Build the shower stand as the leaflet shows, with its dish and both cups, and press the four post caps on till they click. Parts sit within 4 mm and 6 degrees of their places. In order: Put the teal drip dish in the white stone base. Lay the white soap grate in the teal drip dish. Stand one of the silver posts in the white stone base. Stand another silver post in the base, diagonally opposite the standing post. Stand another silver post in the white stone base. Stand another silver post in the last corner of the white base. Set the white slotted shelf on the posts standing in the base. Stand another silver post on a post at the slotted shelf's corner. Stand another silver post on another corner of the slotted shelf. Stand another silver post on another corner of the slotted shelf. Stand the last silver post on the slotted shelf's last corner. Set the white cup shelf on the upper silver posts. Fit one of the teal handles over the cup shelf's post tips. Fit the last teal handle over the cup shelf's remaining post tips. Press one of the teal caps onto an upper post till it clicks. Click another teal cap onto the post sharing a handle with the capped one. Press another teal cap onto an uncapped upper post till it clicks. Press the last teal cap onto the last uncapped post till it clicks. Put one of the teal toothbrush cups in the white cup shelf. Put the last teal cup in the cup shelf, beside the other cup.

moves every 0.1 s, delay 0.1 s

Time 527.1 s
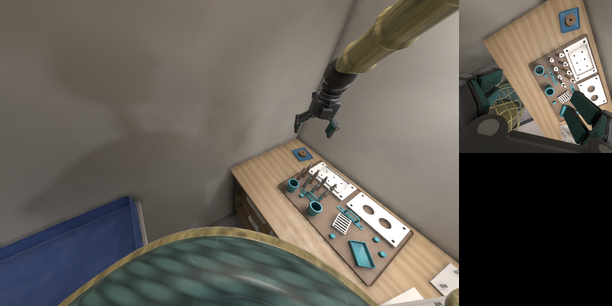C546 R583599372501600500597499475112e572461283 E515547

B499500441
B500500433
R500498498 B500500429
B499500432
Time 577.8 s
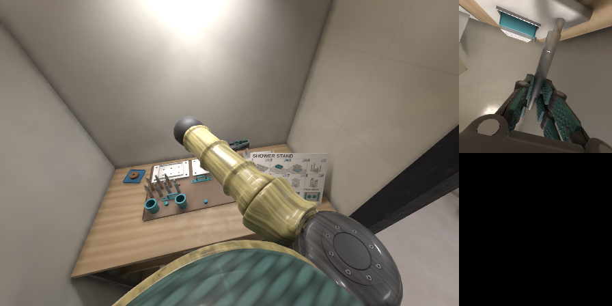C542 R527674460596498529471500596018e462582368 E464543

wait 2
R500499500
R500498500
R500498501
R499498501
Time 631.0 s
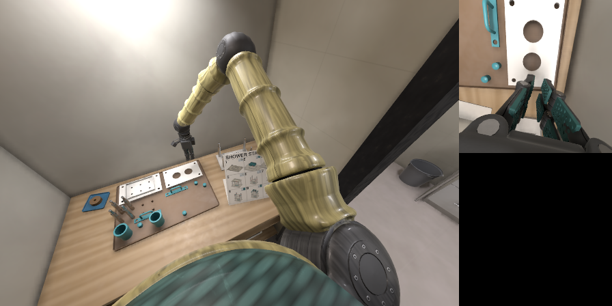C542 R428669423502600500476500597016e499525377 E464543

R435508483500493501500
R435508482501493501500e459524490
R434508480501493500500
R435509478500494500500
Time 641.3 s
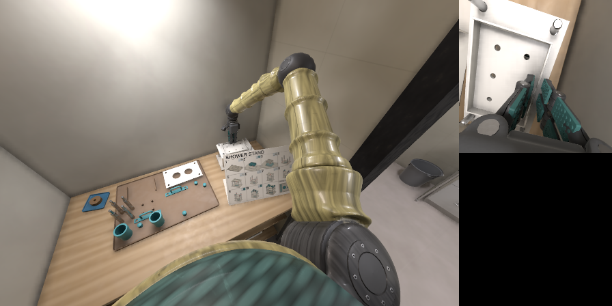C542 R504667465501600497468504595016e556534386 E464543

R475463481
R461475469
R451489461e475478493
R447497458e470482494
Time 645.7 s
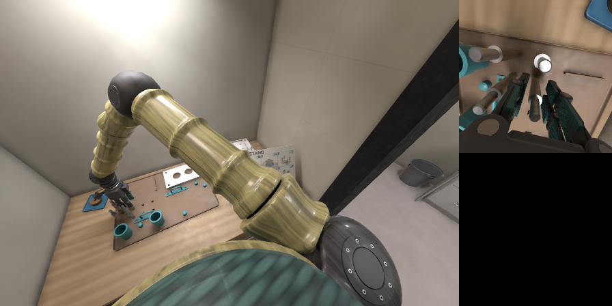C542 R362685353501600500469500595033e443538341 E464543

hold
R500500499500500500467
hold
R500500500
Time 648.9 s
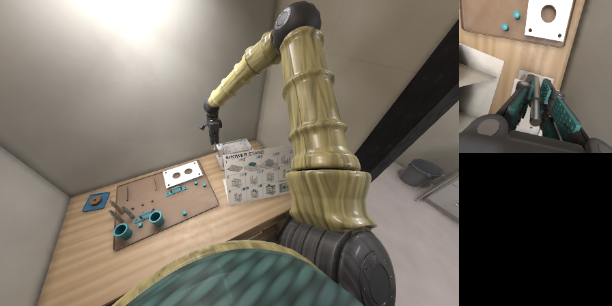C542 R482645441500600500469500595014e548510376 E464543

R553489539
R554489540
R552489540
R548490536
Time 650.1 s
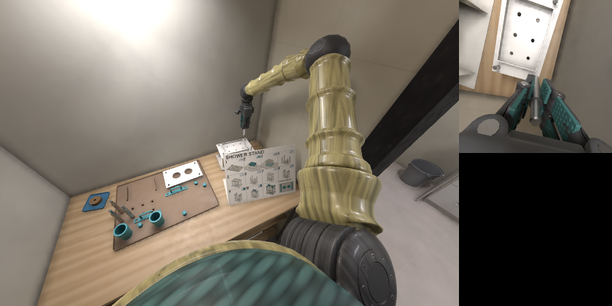C542 R526645474501600500469500595014e572526380 E464543

hold
R499499498
hold
hold
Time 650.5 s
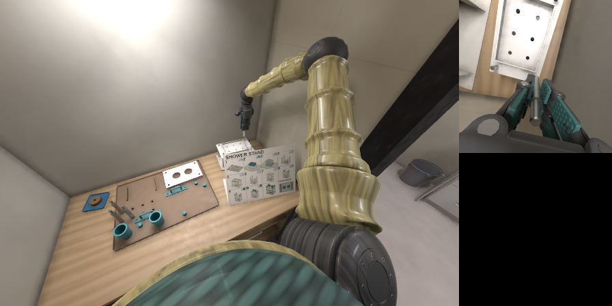C542 R526646474500600500469500595014e571526381 E464543

hold
R501500499
R502501498
R503502498
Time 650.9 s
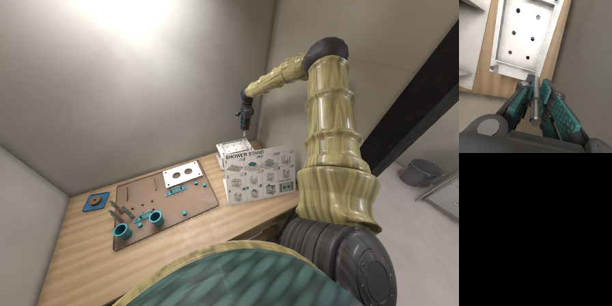C542 R526646473500600500469500595014e572526381 E464543

R503503498
R504503498
R503503498
R501503499
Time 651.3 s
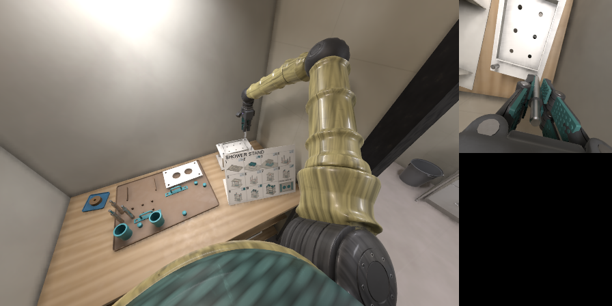C542 R528648473500600500469500595014e573527380 E464543

R499505499
R499505500
R499505500
R500504499
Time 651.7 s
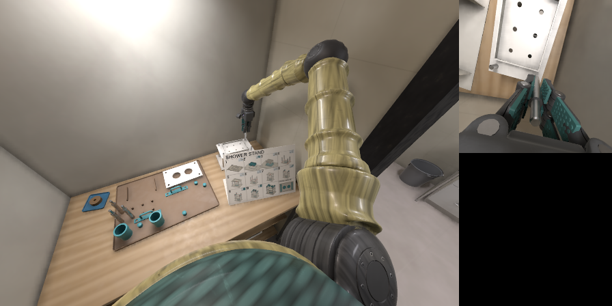C542 R528650473501600500469500595014e572528381 E464543

R500504499
R500505499
R499505499
R499505499
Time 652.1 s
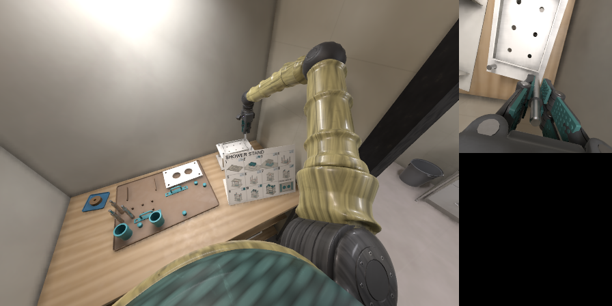C542 R528653473500600500469500595014e572529382 E464543

R499504499
R500504499
R500504499
R499505499
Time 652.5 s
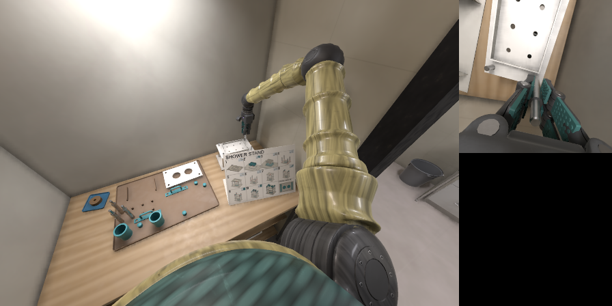C542 R528655473500600500469500595014e571530382 E464543

R499506499
R500508499
R500511500
R500500500
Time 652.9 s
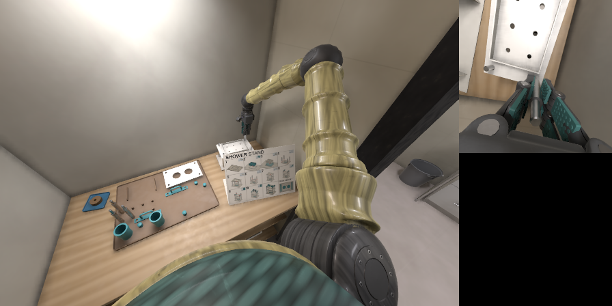C542 R528655474501600500469500595014e571531383 E464543

hold
hold
hold
hold
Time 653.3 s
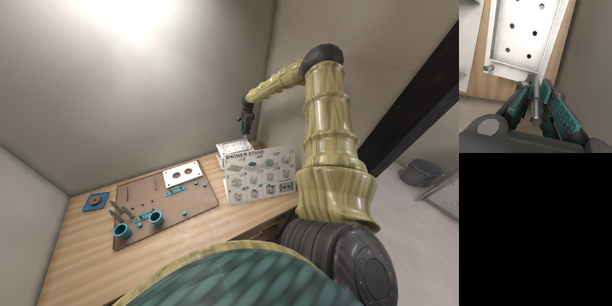C542 R528655473500600500469500595014e571530382 E464543

hold
R500501499500500500519
hold
hold
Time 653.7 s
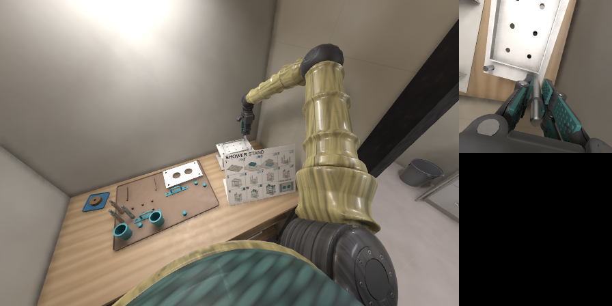C542 R528656473500600500469500595034e571530382 E464543

hold
R499494499
R499485499
R493474497
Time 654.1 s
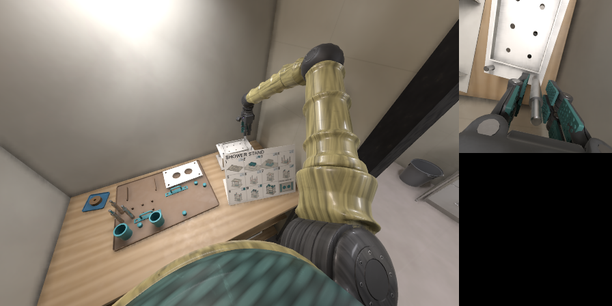C542 R528653473500600500469500595033e572529381 E464543

R482463491
R467466482
R450482473
R440498467499501500500e470485499
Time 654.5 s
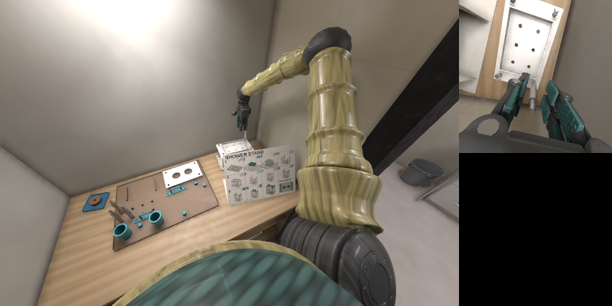C542 R514641466500600501469499595033e566518378 E464543

R437504464e467487500
R440504462500501500500e465486498
R443503461500502500500e463486497
R444503459
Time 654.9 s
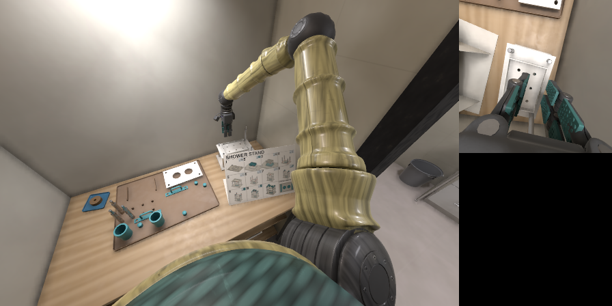C542 R488643450501600501471500596033e551512378 E464543

R443503458
R444504456499501500500
R445503456499502501500
R447503455500502501500
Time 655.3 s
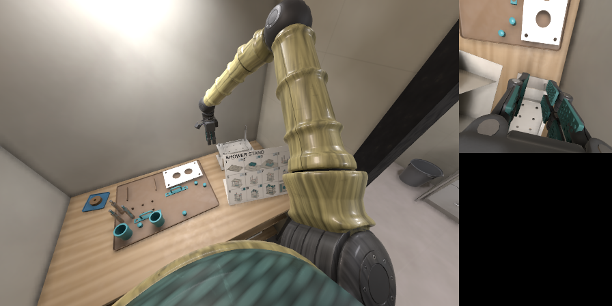C542 R464645432501600500473500596033e532506374 E464543

R448504454500502500500e458491488
R448504453
R448503452499501501500
R450503451500502501500
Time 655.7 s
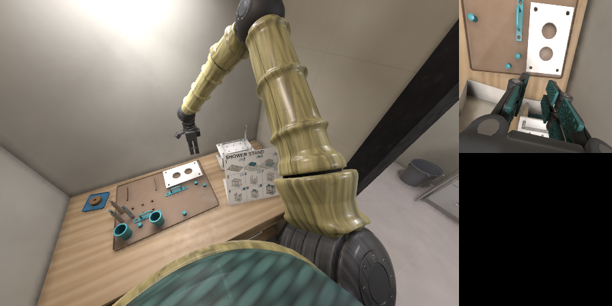C542 R442647412501600500475500597033e513502368 E464543

R450503450
R450503451500501500500
R450504452499501500500
R451504452499502500500e459501480
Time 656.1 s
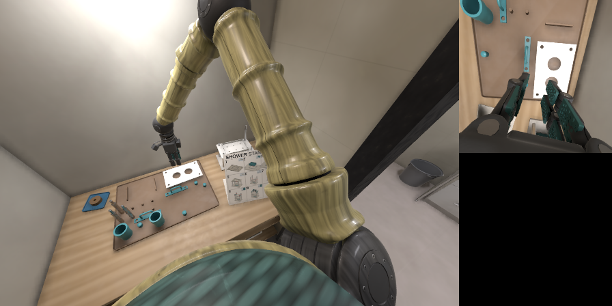C542 R420649391501600501477500597033e492500359 E464543

R451503451e460502478
R451503451500501501500e459503475
R450504451500501501500
R450504451
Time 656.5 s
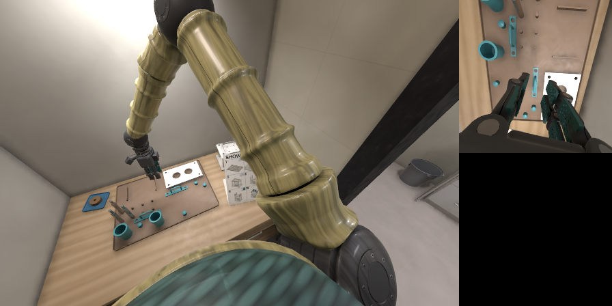C542 R398651369501600500479500598033e473501348 E464543

R451504452500501500500
R452504453
R452504453500501501500
R460508461
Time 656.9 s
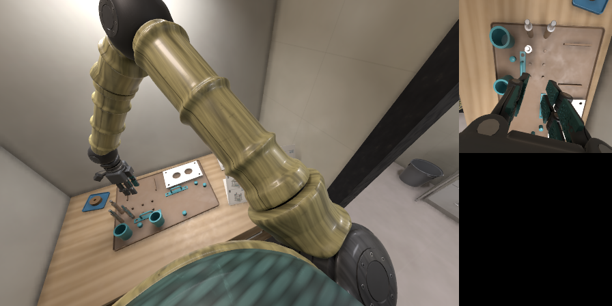C542 R377653348501600501481500598033e456505334 E464543

R472517472
R484523485
R493523495
R499517499
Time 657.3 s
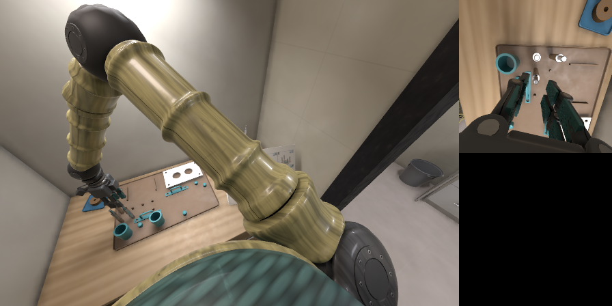C542 R368662340501600500481500598033e447513330 E464543

R501508500
R500501500500500500500
hold
R500500500
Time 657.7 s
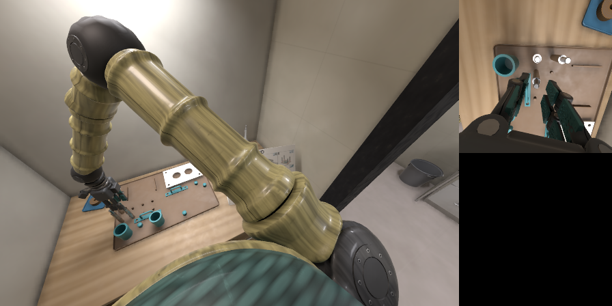C542 R368663340501600500481500598033e446514330 E464543

hold
hold
hold
R501500500
hold
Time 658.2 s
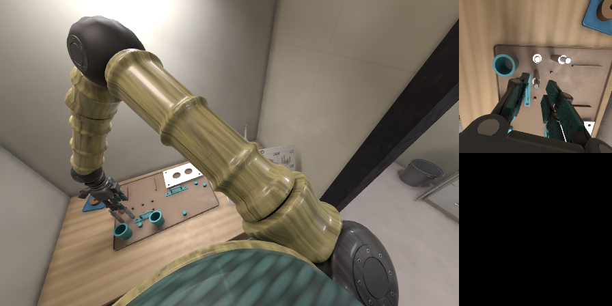C542 R368664340501600500481500598033e446514330 E464543

hold
hold
R499507501
R498515501
R498524500e495519509
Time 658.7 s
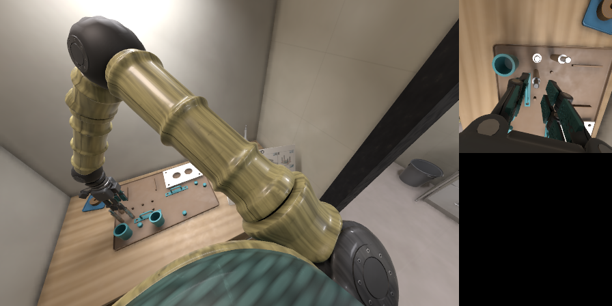C542 R368666340501600500481500598033e445517331 E464543

R499528500e497524516
R501531500e495525512
R501530501
R500525499
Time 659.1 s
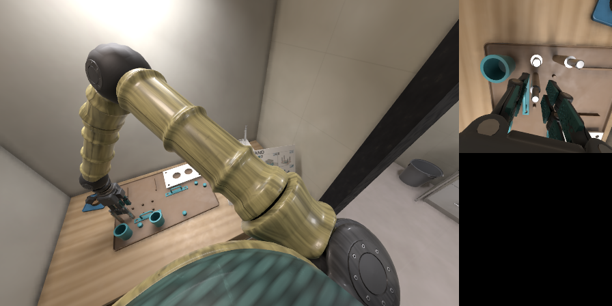C542 R368678340501600500481500598033e442527335 E464543

R500518499
R501509500
hold
R500499500
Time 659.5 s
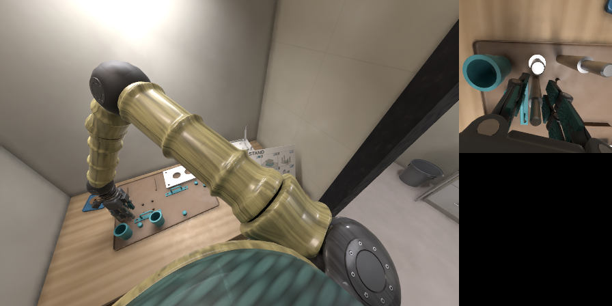C542 R368685340501600500481500598033e441531335 E464543

R500500499500500500466
hold
hold
hold
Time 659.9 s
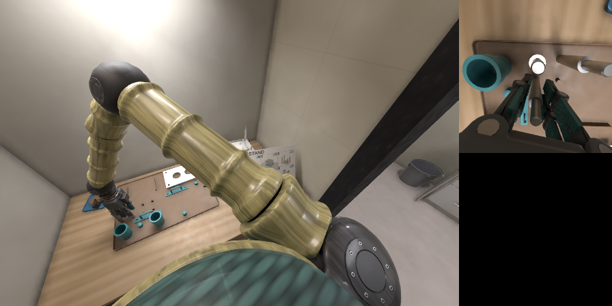C542 R368685340501600500481500598015e441531335 E464543

hold
hold
hold
R500490500
R501479501
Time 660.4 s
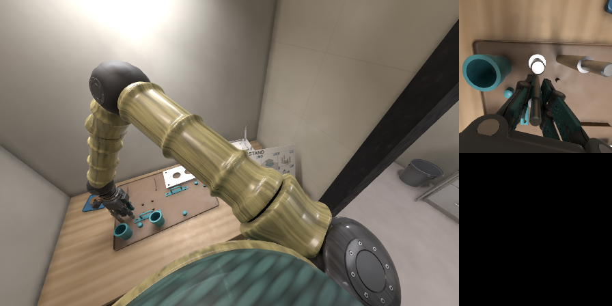C542 R368684340501600500481500598015e441530335 E464543

R507466505
R517459510
R533466521500501500500
R548479530499501500500
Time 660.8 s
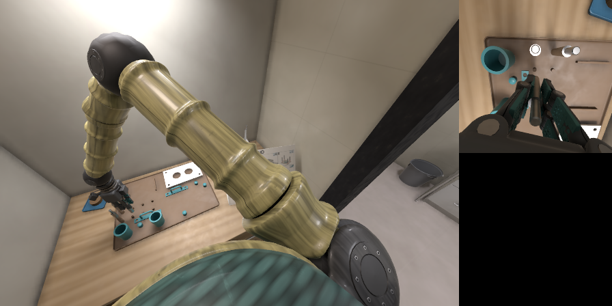C542 R376669346500600501481499598015e450516337 E464543

R555487535e541478529
R556489537499501500500e542480528
R556489535e541482524
R556489535500501499500e542483522
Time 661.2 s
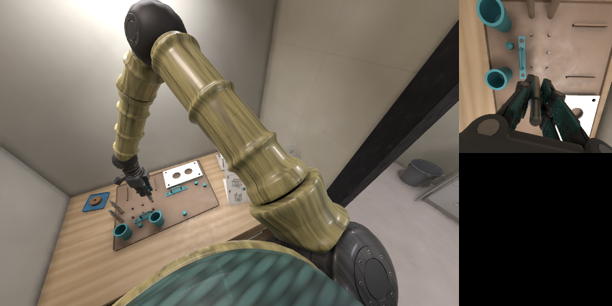C542 R399663361499600500483500598015e468507348 E464543

R556489535500501499500e543484521
R556489536500502499500e545485520
R555489535e546487519
R555489535e548489518
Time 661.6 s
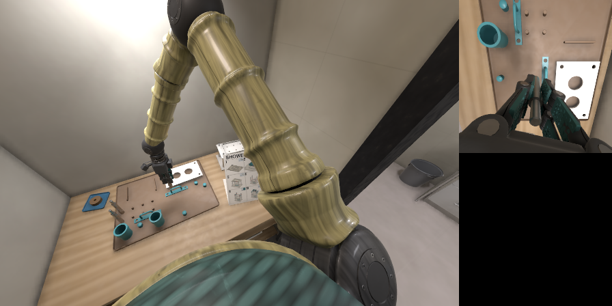C542 R424658376500600500485500599015e488500357 E464543

R555489535500501499500e548490516
R555489536500502499500e550491515
R555490535500502500500e550493514
R555489535500502500500e552494512
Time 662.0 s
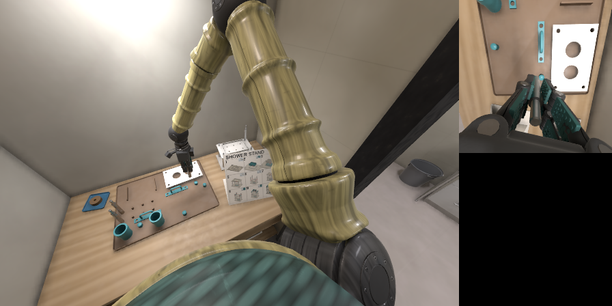C542 R448654392500600499487500599015e510497364 E464543

R555489535e553496510
R554489535501502499500e551498507
R555489536
R555489535500501499500
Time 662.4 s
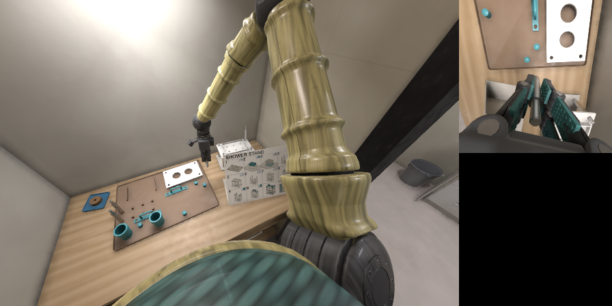C542 R472649407500600500490500599014e534496367 E464543

R555489535500501499500
R554489536500502499500
R554489536
R554490536501501500500e548508499
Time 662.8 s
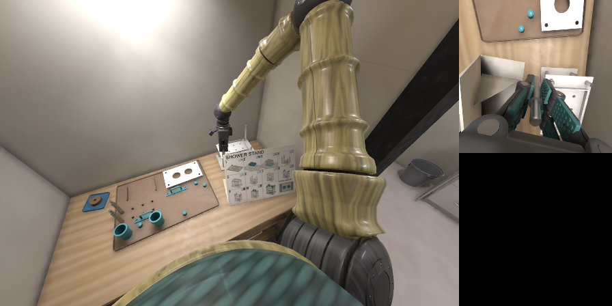C542 R496644422500600499492501600014e556498368 E464543

R555489536501501500500e548510498
R553489535e542511497
R549490533500501499500e535510497
R543491529e528510498
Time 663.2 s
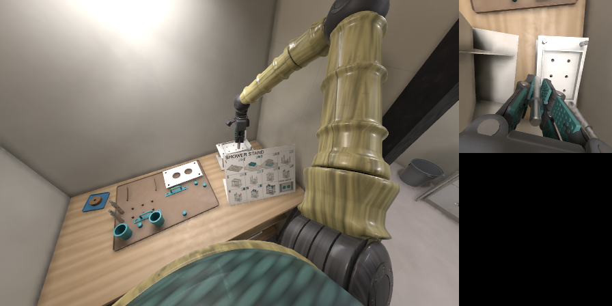C542 R519640437499600499493501600014e575503366 E464543

R536493524e521508498
R529497519e516509500
R521506514e509510503
R514515510e504512506
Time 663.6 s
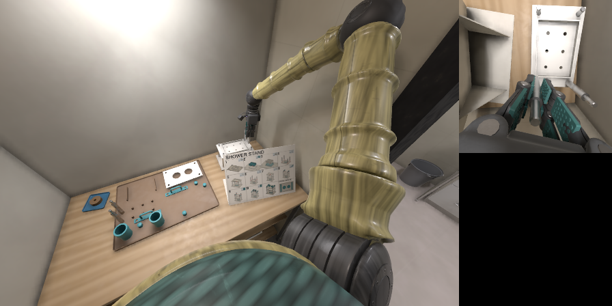C542 R533639446500600499493501600014e584507367 E464543

R507519505501501499500e499511507
R502517502
R500510499
hold
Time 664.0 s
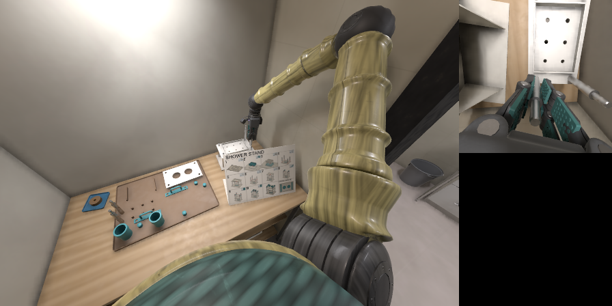C542 R535647448501600500494500600014e583511369 E464543

hold
hold
hold
hold
R498498499
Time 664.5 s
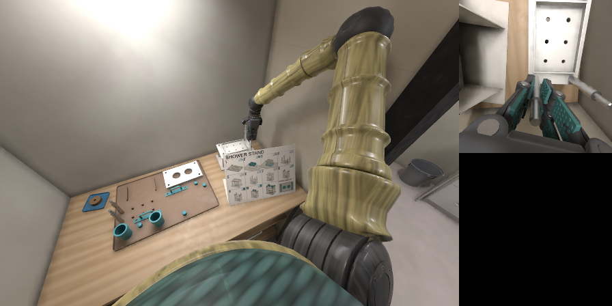C542 R535647448500600500494500600014e583511369 E464543

hold
hold
R499499499
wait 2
R500500499
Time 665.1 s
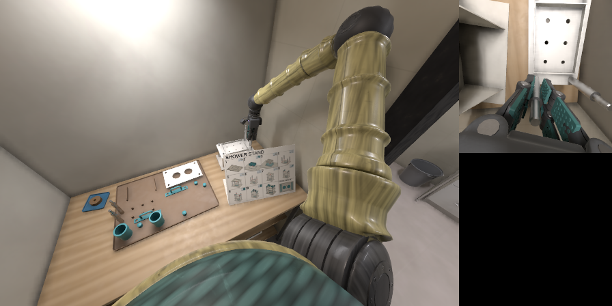C542 R535646447500600500494500600014e583511369 E464543

R502501499
R504502499
R505502498
R504503498
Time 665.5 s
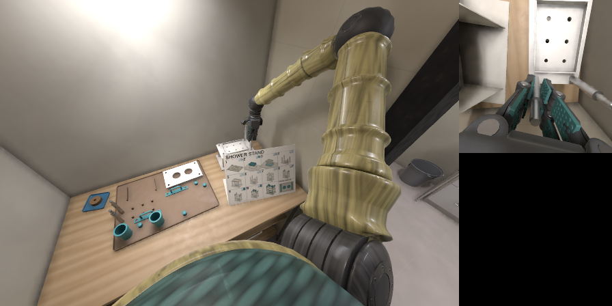C542 R537647447500600500494500600014e584511369 E464543

R502504499
R500504500
R499505500
R500505499
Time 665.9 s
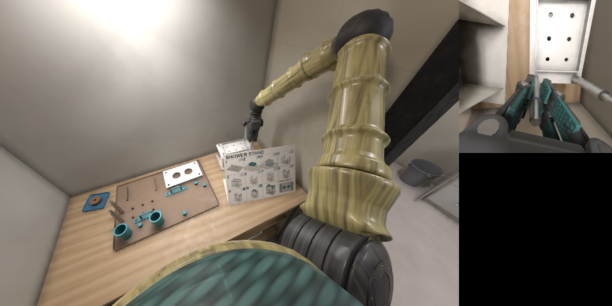C542 R537649447501600500494500600014e584512370 E464543

R500505499
R500505499
R499505499
R499505499
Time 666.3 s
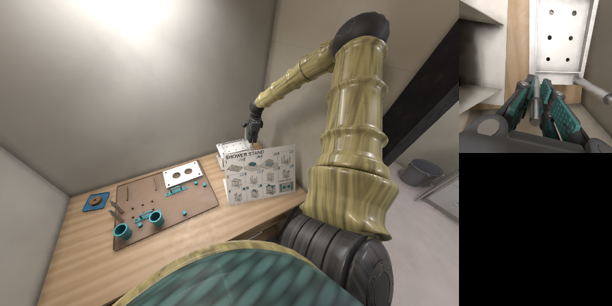C542 R537652447500600500494500600014e583514371 E464543

R500504499
R500504499
R500505499
R499505499
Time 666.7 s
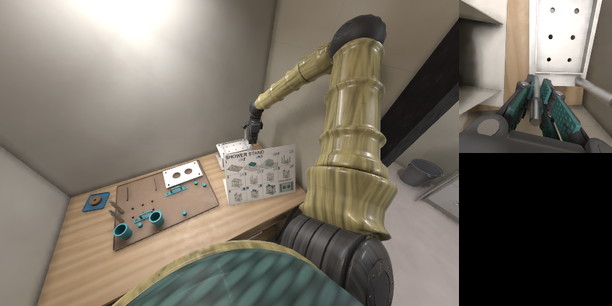C542 R537654447500600500494500600014e582515372 E464543

R499505499
R500505499
R500507499
R500510500
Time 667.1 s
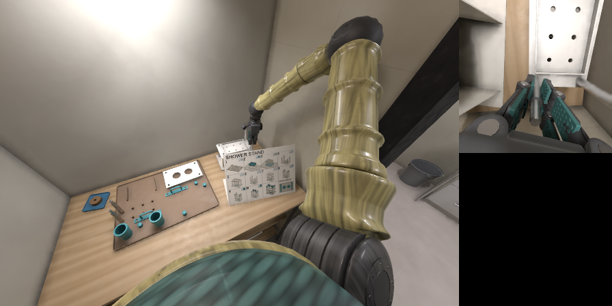C542 R537655448501600500494500600014e582515373 E464543

R500500500
hold
R500501500
hold
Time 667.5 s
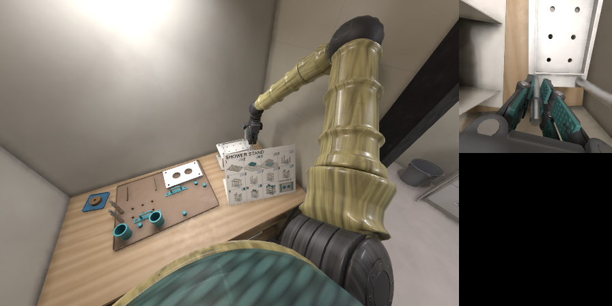C542 R537655447500600500494500600014e582515372 E464543

hold
hold
R500501499500500500518
hold
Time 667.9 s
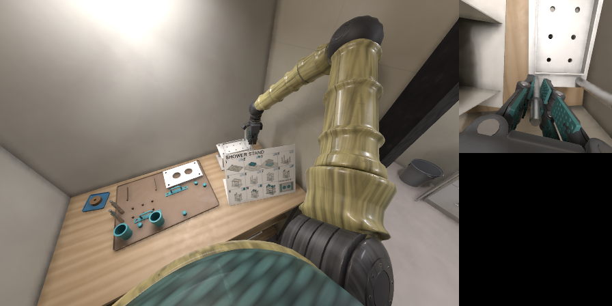C542 R537655447500600500494500600015e582515372 E464543

hold
hold
R499496500
R499487499
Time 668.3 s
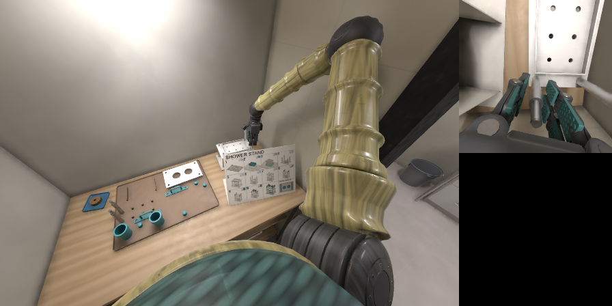C542 R537655447500600500494500600033e582515372 E464543

R496477498
R486466496
R472463492
R453477486499502500500
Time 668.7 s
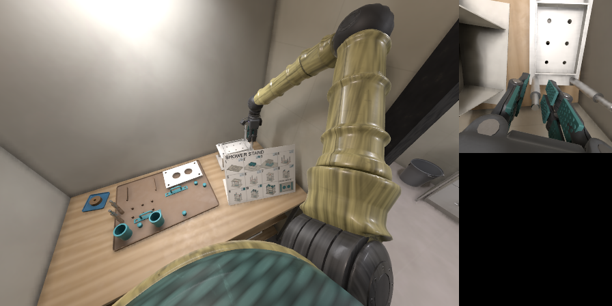C542 R531643445500600500494500600033e580507368 E464543

R440495481499504500500e461489505
R436503480500505500500e455491507
R437504478500506500500e452491505
R438503475500507500500e450491503
